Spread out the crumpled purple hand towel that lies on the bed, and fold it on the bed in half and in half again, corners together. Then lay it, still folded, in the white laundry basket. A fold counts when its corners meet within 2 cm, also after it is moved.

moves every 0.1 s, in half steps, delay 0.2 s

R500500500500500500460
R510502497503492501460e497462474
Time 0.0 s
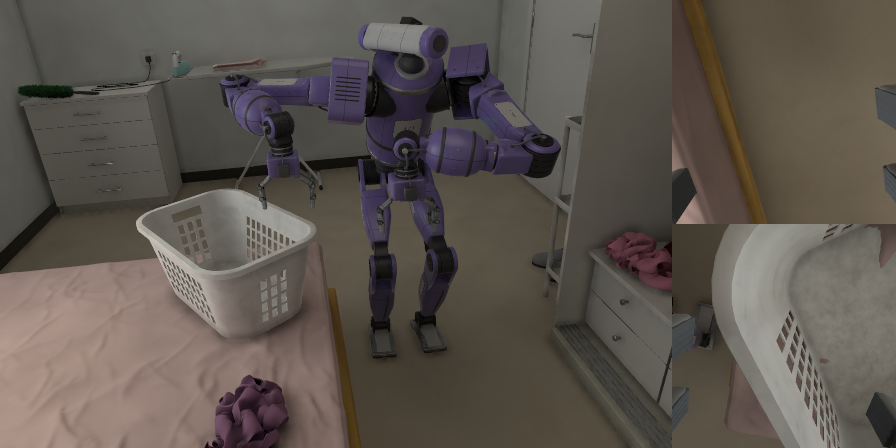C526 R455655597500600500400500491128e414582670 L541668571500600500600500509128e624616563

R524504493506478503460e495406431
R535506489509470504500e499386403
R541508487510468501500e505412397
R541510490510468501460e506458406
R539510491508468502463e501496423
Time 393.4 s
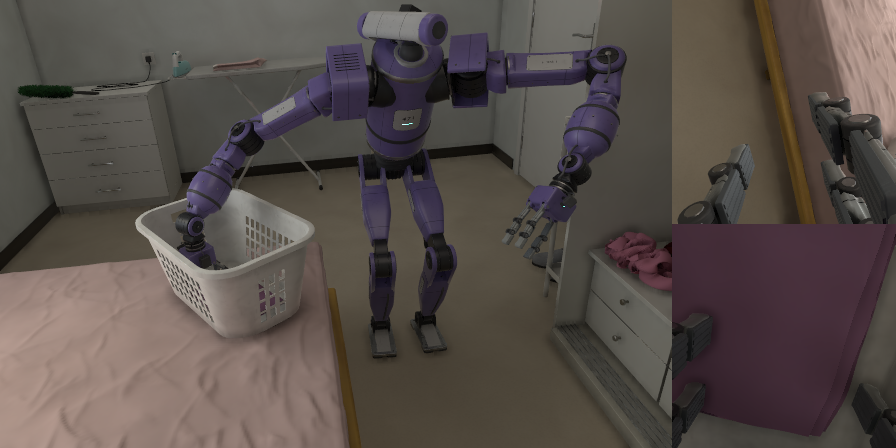C526 R377732610503600503424504435111e420617656 L613670542438566459429430494050e687574620

R507502508
R507502508501500497497
R507502508501500497508
R506502506
hold
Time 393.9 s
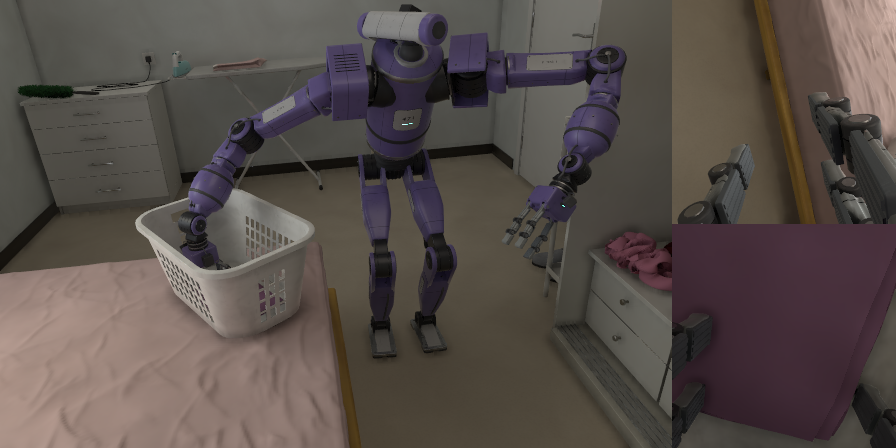C526 R379732611503600503424504435111e419616658 L613670542438566459429430494050e687574620

hold
R502502503502500499510
R501502502502500499490
R499500498500500500490
R499500498500500500490
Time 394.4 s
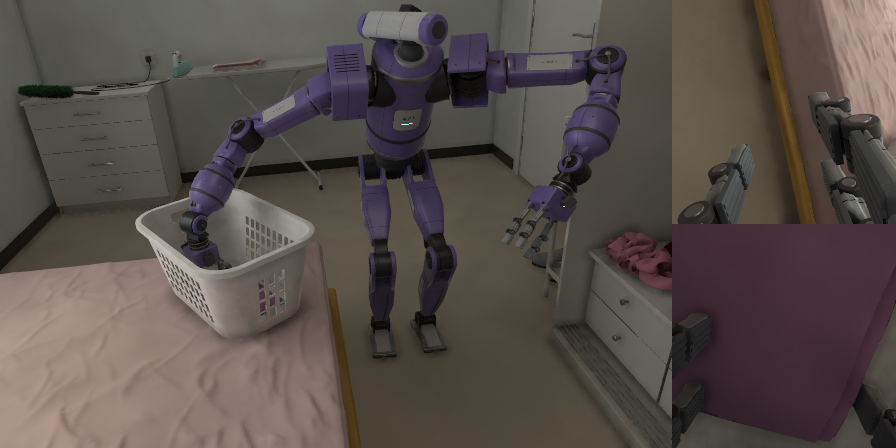C526 R379732612503600503424505435119e419616659 L613670542438566459429430494050e687574620

R500500500
hold
hold
hold
hold
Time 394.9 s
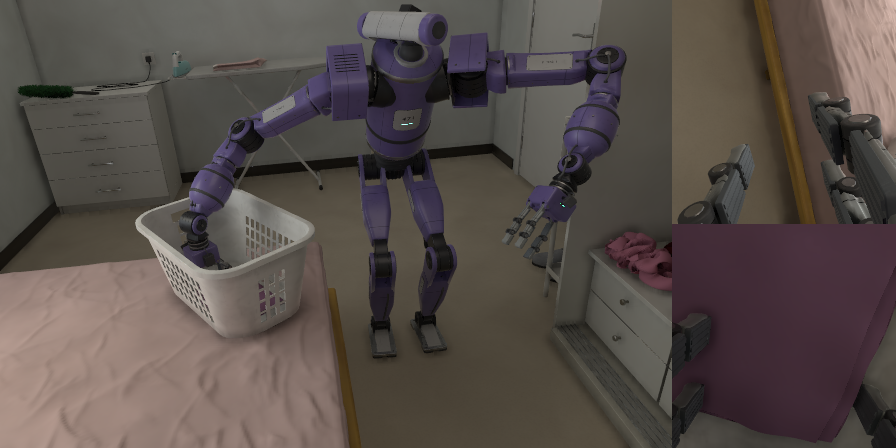C526 R379732612503600503424504435110e419616659 L613670542438566459429430494050e687574620

R501500502502500496500
R501498502506500494500
R500498500506500494500
R500498500505500493500
R501500502
R502502503503500498500
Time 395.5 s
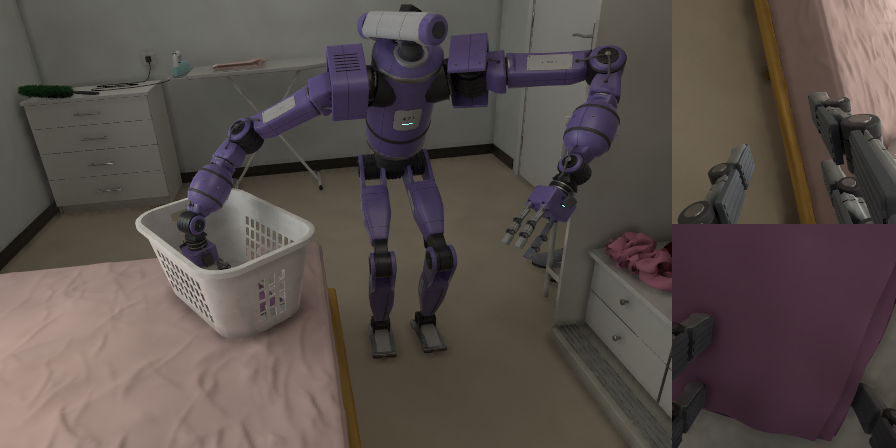C526 R379731612506600506424508435110e419617656 L613670542438566459429430494050e687574620

R503502505
R504502507
R505502509
R505502509
hold
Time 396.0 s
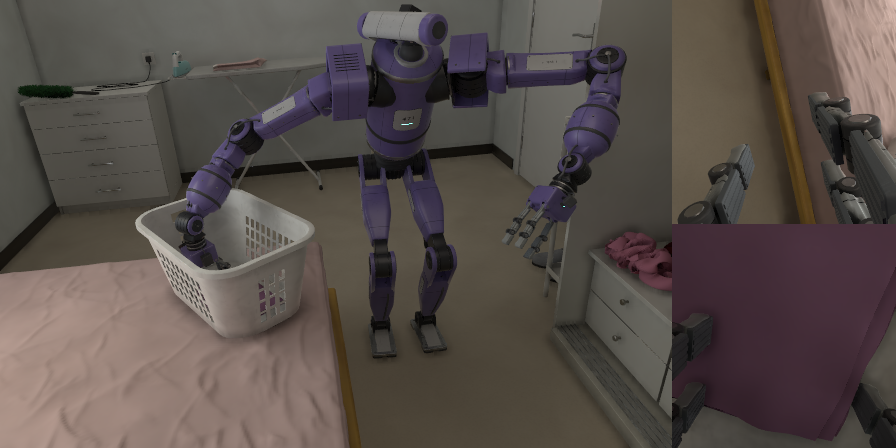C526 R380731612508599507425510435111e419616656 L613670542438566459429430494050e687574620

R502502503
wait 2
R501500502
hold
R501498502
R501496502
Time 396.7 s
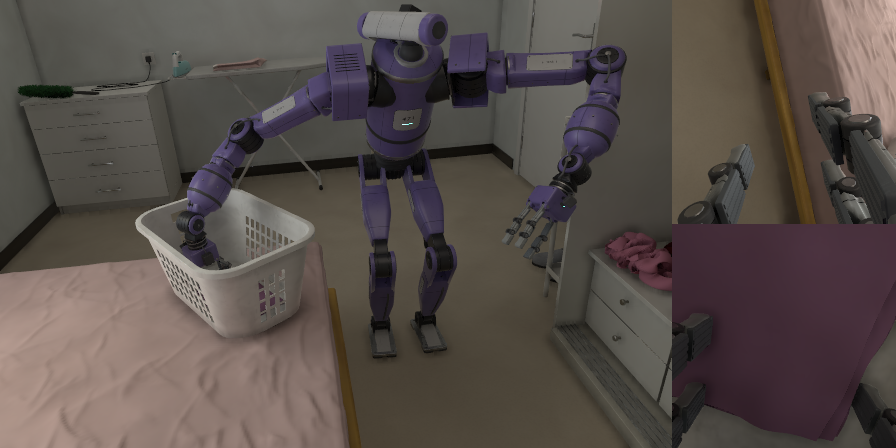C526 R380731613508599507425510435110e419616657 L613670542438566459429430494050e687574620

R501496502
R500496500
hold
hold
hold
